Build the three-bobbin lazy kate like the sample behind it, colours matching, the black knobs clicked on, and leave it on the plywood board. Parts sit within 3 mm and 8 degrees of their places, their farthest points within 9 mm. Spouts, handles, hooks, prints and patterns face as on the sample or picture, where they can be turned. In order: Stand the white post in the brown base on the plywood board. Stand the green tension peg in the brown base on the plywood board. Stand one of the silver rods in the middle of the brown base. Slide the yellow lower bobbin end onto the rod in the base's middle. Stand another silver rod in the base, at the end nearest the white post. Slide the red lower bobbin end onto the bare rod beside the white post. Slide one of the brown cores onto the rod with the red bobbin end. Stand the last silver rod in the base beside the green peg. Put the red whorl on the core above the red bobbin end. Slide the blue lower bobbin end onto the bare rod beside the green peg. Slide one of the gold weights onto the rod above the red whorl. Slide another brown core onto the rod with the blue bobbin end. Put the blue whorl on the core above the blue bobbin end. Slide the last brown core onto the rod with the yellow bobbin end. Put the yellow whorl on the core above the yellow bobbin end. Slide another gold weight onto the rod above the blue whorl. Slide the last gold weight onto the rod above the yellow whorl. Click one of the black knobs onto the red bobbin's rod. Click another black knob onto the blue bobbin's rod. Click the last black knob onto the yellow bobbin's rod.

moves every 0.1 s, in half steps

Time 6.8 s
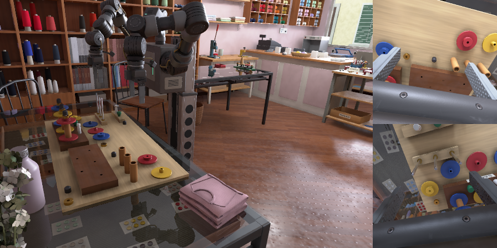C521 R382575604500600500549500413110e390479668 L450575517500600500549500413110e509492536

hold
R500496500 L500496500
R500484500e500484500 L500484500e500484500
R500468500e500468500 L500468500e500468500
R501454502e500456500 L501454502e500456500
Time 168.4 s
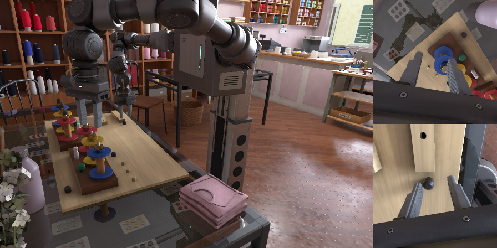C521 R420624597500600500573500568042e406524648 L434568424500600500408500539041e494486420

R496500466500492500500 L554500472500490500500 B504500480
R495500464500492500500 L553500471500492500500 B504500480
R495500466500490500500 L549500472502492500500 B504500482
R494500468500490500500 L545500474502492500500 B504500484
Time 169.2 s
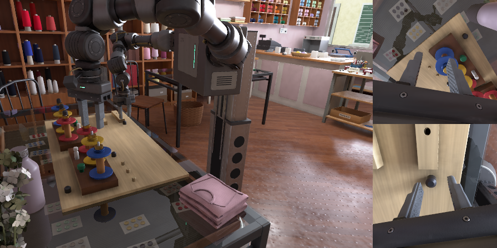C521 R419624595500600501572499569042e406524645 L436568422500600500407500537041e495485410

R496500482500496500500 L521500486500496498500
R497500486 L515500488500496498500
R497500492 L511498493
R497500494500498500500 L510500495500498500500
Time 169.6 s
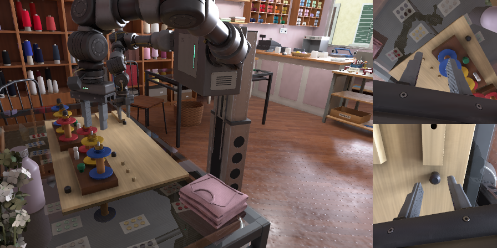C521 R418624592500600501571499570042e405524643 L439568420500600500406500535041e497486409

hold
hold
hold
hold
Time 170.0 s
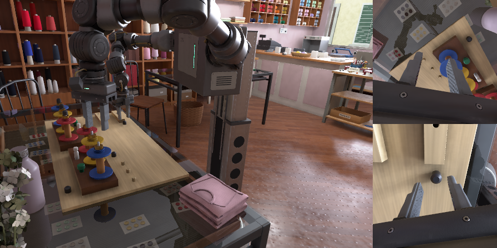C521 R418624592500600501570499571042e405524642 L440568420500600500406500535041e498486408

R502516502
R502532502
R502542502
R502540502 L500500500
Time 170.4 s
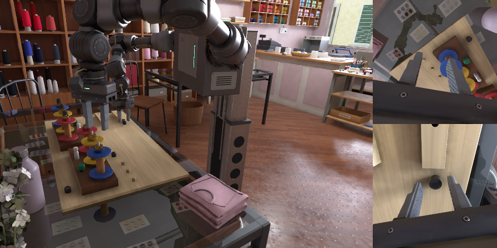C521 R418630592500600501570499571042e405528642 L440568420500600500406500535041e498486408

R502526502498500500500
hold
hold
R500498500500500500460
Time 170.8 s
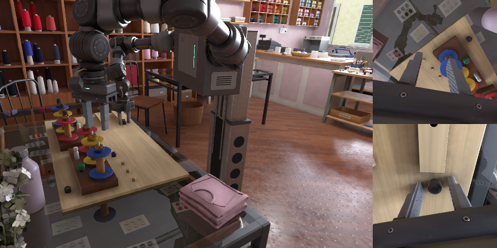C521 R419632592500600500570500571042e406531643 L440568420500600500406500535041e498486408

R500500500500500500460
R500500500500500500460
R500500500500500500464
hold
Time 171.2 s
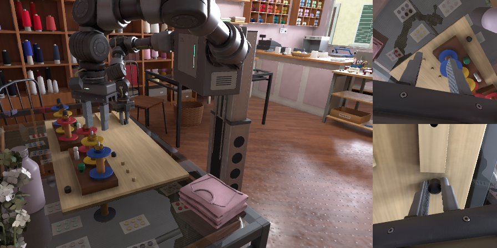C521 R419632592500600500570500571020e406531643 L440568420500600500406500535041e498486408

hold
R500498498 L498502500
R500486498 L490516503e489500507
R499470492500498500500 L477534508e473502515
R498452476500494500500 L459558516e454518521
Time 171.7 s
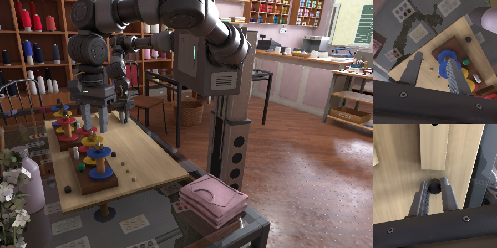C521 R419630592500600500570500571020e405529642 L438571421500600500406500535041e496486410

R493440454500486500500 L444576522500498500500e438542525
R489432433500474500500 L436590523e430562527
R487428419502466500500 L432596523
R488426409502462500500 L430596527
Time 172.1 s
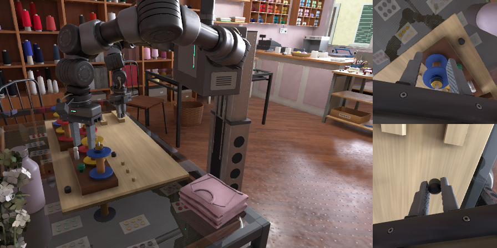C521 R417617580500600500558500581020e401520631 L426588425501600500406501534041e482496416

R488432407500460500500e482442409 L431594529500498502500
R488440403500460500500 L431592529
R487450399500460500500 L432594527
R485460393500460500500 L442598522498498502500
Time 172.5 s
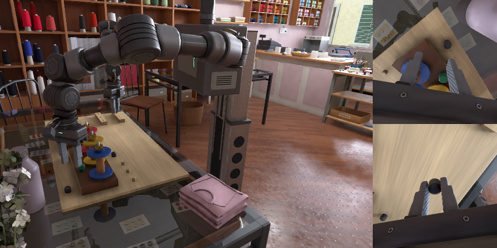C521 R414604560500600501534500594020e398510612 L412607431501600501406500533041e468511427

R485470391500460500500 L455596515
R484470389498460500500 L473580509
R484470389498460500500 L488558503
R484468389498460500500e520472403 L498530500
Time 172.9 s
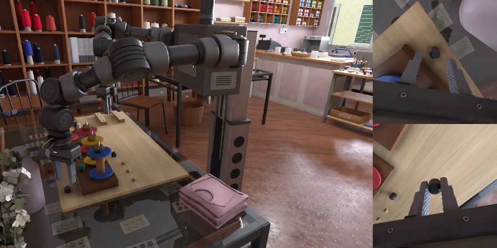C521 R411598539500600500507500600020e400506593 L406623433500600500405500532041e461524436

R484468389500460500500
R482468389500460500500
R483470391498462500500
R483472395498464502500 L500500500
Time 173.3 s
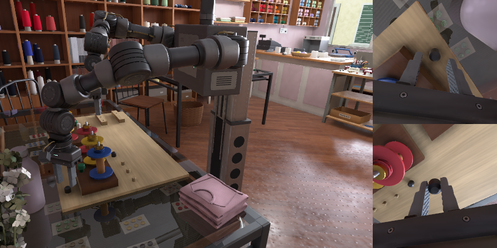C521 R407592516501600501479500598020e406501573 L406625433500600500405500532041e461526436

R484476403498470502500
R488484423500480500500
R490492447500490500500
R493498473
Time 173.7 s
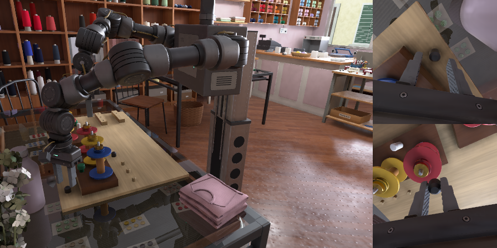C521 R405589500501600501464499593020e414499558 L406625433500600500405500532041e461526436

hold
hold
R500500502
hold
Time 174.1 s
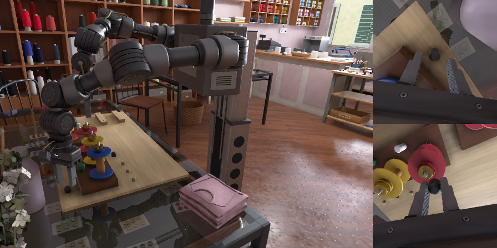C521 R404589499500600500464500593020e414500556 L406625433500600500405500532041e461526436

R499502494
R496506484
R494510479
R494516479498500500500
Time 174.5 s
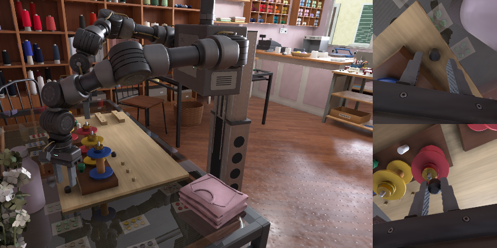C521 R404590497500600501464500593020e416501554 L406625433500600500405500532041e461526436

R496520484
R497520494
R498518500
R500520500
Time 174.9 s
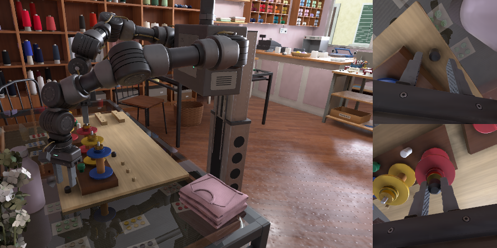C521 R403594495500600500464500593020e416504552 L406625433500600500405500532041e461526436

R500522500
R500522500
R500520500
R500522500
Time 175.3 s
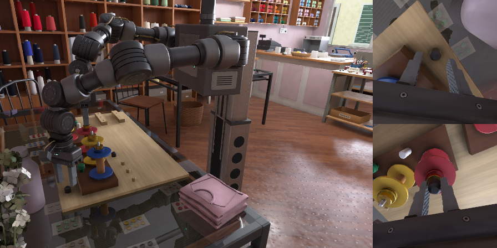C521 R403595495500600499464500593020e417505551 L406624433500600500405500532041e461526436

hold
hold
R500512500 L496518500
R500502500 L496532500502500498500
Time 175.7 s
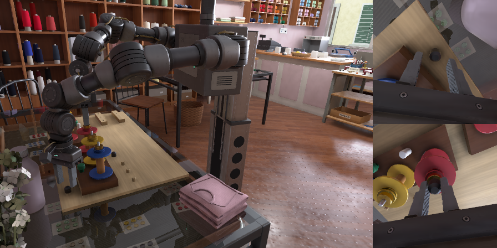C521 R403595495500600500464500593020e417505551 L406626433500600500405500532041e461526436

L496542500
R500500500500500500500 L496536500
L500522502
hold
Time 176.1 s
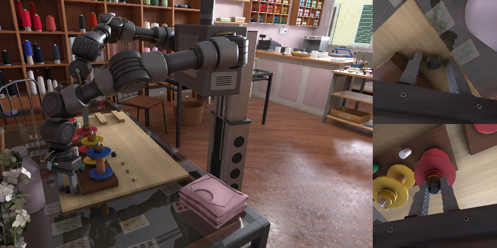C521 R403595495500600500464500593020e416505552 L405632433501600501405500532041e460532440

L500502500
R500500500500500500515 L500502500500500500460
L500500500500500500460
L500498500500500500460
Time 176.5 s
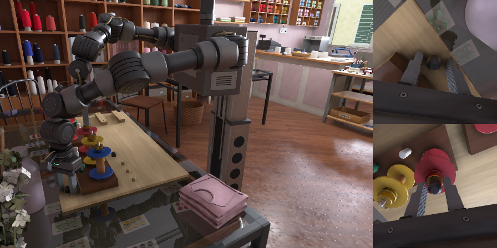C521 R403595495500600500464500593035e417505551 L405632433501600501405500532032e460532440

L500498500500500500461
R500500500
hold
R500498500
R500482500
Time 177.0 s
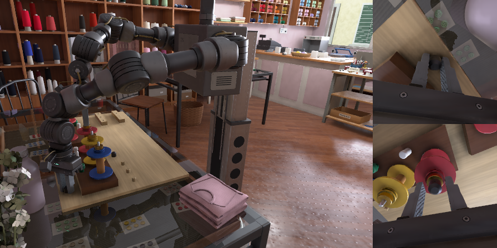C521 R403595495500600500464500593035e417505551 L405632433501600501405500532020e460532440

R502464500
R510456501500498500500
R522462500500494502506 L502498500
R542480500498486504500 L502482500
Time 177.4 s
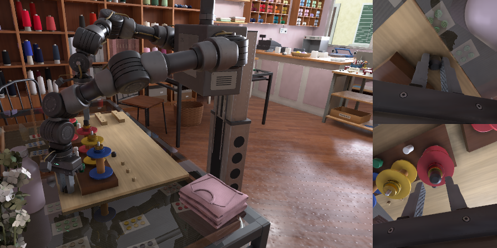C521 R405588495499600500463500593035e417500552 L405632433501600501405500532020e460532440

R560500498497476506500e499482508 L500462500
R570524499495468509500e498494504 L503432506500508500500
R570546501495464511500 L509410513500518500500
R563566503493462509500 L518398522500528500500
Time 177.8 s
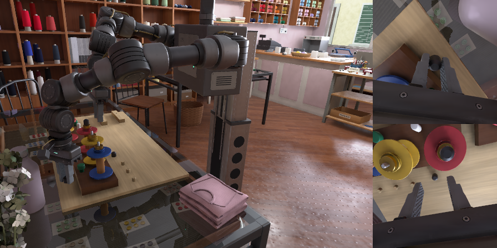C521 R417592494494600496445500584041e417499553 L406620434500600500407500538020e461522435

R551578505493462509500 L527398531500534500500
R535586508491462509500 L534398537502538500500
R525592509491462509500 L542400540502540498500
R515586508491464507500 L551412547502538498500
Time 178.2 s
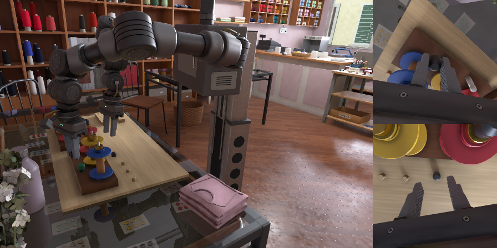C521 R425609495490599489425500566041e415509553 L412600441500600500420500559020e467505428

R511578505492468505500 L562428556500538498500
R504564504494478505500 L566448557500534500500
R502550502496488502500 L564468552502528498500
R500528500498494500500 L548488531502518498500
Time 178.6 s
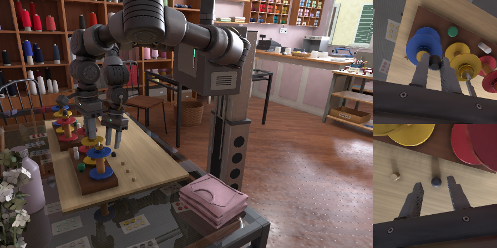C521 R427622496489598483415500553041e414519554 L425589452500600500436500576020e474495424

R500512500 L532500513
R500502500
L506502499
hold
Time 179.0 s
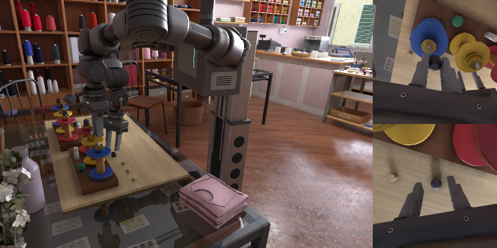C521 R427624496489598483414500552041e414520554 L429589453501600501438500579020e475495422

hold
hold
L499504490
L500508482
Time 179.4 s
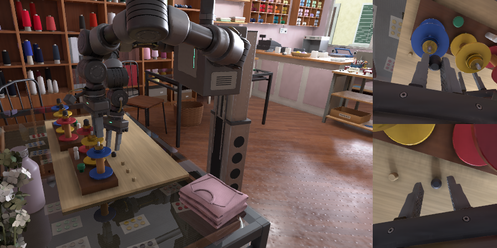C521 R427624496489598482414500552041e414520554 L429589452501600501438500579020e476495422

L500514478498502502500
L500520482
L501520490
L500518496
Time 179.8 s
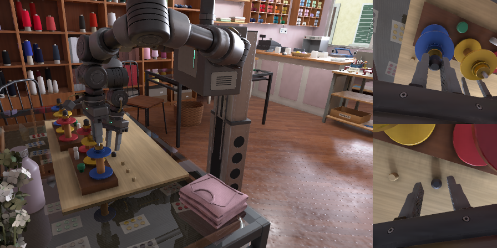C521 R427624496489598483415500552041e414520554 L429593449500600500439500579020e476497420

L498518500
L500522500
L500522500
L502522500
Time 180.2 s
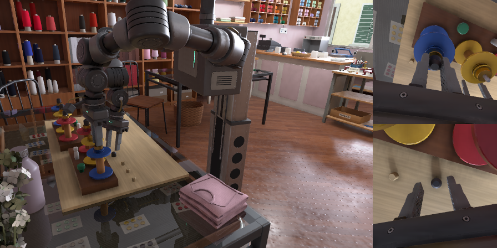C521 R427623497489598482415500552041e414520554 L429595449499600500439500579020e476499420

L502524498
R498502498500500500500
hold
L500522498
hold
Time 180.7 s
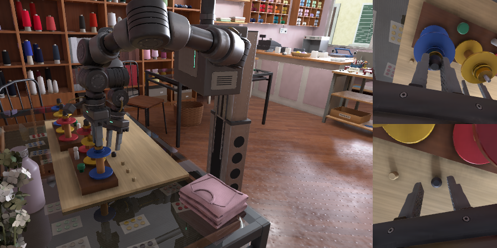C521 R427623497489598482414500552041e414520554 L429595449499600500439500579020e476499420

R496510498 L500516498
R496526498 L500506498
R498538500 L500502498
R498540500e500544504
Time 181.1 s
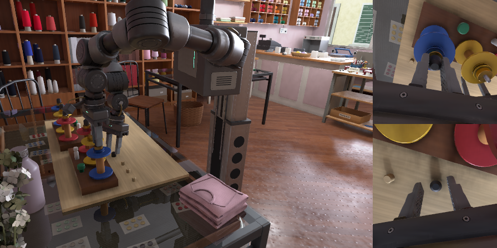C521 R427629496489598482414500552041e414523554 L429595449500600500439500579020e476499420

R500532502e497540510
R498518502
hold
hold
